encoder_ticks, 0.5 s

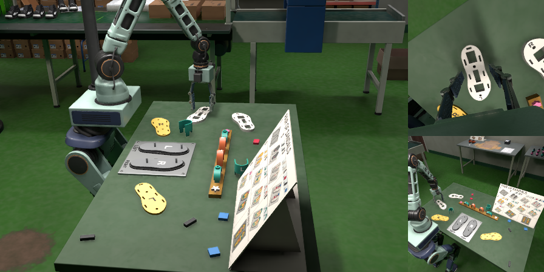R joints -25 23 4 125 -3 32 134, 367 184 860, 0 0 -100, 98 -22 0, 74. Torso joints 327. Base. Camera 642 -1670 1616, -13 89 -43, 99 13 -3
1764,2310,2095,3474,2010,2410,3574,74,327,0,0,2048

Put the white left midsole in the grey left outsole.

1758,2334,2091,3478,2007,2382,3578,74,327,0,0,2048
